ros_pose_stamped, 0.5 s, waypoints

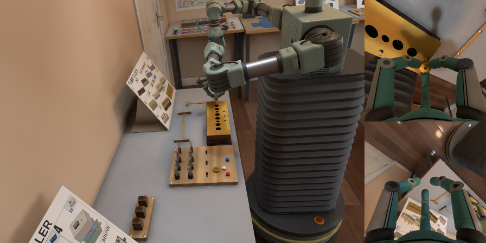R 394 -405 200, 0 0 -100, -17 99 0, 25, tips 0 -20 146, 18 10 146, -18 10 147. L 413 -75 76, 0 1 -100, 86 -50 0, 19, tips 0 18 132, 16 -8 132, -15 -8 131. Base. Camera 441 1134 732, 11 -83 -54, -99 -6 -11
right_pose: {position: {x: 0.3940, y: -0.4045, z: 0.1998}, orientation: {x: 0.086, y: -0.996, z: 0.001, w: 0.001}}
right_gripper: {position: 0.0246}
right_thumb: {thumb_x: 0.0000, thumb_y: -0.0200, thumb_z: 0.1465}
right_index: {index_x: 0.0175, index_y: 0.0103, index_z: 0.1464}
right_middle: {middle_x: -0.0177, middle_y: 0.0102, middle_z: 0.1466}
left_pose: {position: {x: 0.4128, y: -0.0753, z: 0.0759}, orientation: {x: -0.867, y: -0.499, z: -0.003, w: 0.003}}
left_gripper: {position: 0.0195}
left_thumb: {thumb_x: 0.0000, thumb_y: 0.0182, thumb_z: 0.1316}
left_index: {index_x: 0.0161, index_y: -0.0081, index_z: 0.1316}
left_middle: {middle_x: -0.0150, middle_y: -0.0079, middle_z: 0.1312}
base: {forward: 0.0000, left: 0.0000, turn_left: 0.000}

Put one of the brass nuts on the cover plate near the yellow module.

right_pose: {position: {x: 0.3941, y: -0.4043, z: 0.1997}, orientation: {x: 0.084, y: -0.996, z: -0.001, w: -0.001}}
right_index: {index_x: 0.0172, index_y: 0.0102, index_z: 0.1470}
right_middle: {middle_x: -0.0172, middle_y: 0.0097, middle_z: 0.1468}
left_pose: {position: {x: 0.4128, y: -0.0753, z: 0.0659}, orientation: {x: -0.863, y: -0.505, z: -0.001, w: 0.000}}
left_gripper: {position: 0.0049}
left_thumb: {thumb_x: 0.0000, thumb_y: 0.0133, thumb_z: 0.1288}
left_index: {index_x: 0.0086, index_y: -0.0030, index_z: 0.1266}
left_middle: {middle_x: -0.0083, middle_y: -0.0042, middle_z: 0.1269}
